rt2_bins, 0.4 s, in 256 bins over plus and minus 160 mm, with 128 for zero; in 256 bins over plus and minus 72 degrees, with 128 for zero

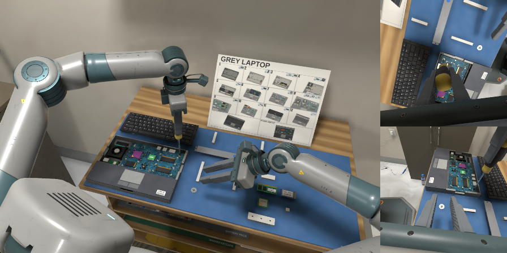R 467 -183 940, 15 78 -61, 98 -19 -1, 32. L 615 -77 995, 0 0 -100, -96 -27 0, 29. Base. Camera -56 -180 1696, 69 6 -72, 8 -100 0

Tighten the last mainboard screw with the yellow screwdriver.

0 128 128 128 128 128 128 191 130 127 128 128 128 46 216 128 128 128
